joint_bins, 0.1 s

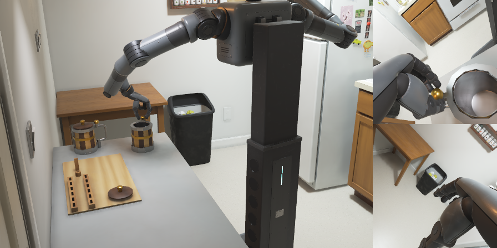R joints -29 61 57 134 80 -89 13, 374 -477 1343, 0 0 -100, 100 0 0, 96, tips 17 -13 122, 29 106 123, 6 107 125, -18 107 121. L joints 28 67 -60 64 -54 66 62, 459 356 967, 0 0 -100, 10 99 0, 23, tips 17 -27 123, 25 -66 125, 6 -67 124, -13 -40 66. Torso joints 892. Base. Camera -1295 1072 1603, 82 -45 -34, -49 -87 -3

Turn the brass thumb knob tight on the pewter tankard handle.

128 128 128 128 128 128 128 255 128 128 128 128 128 128 128 128 128 128 128 128 122 132 131 135 133 115 140 41 128 127 128 128 130 128 128 129 128 128 128 128 128 128 128 128
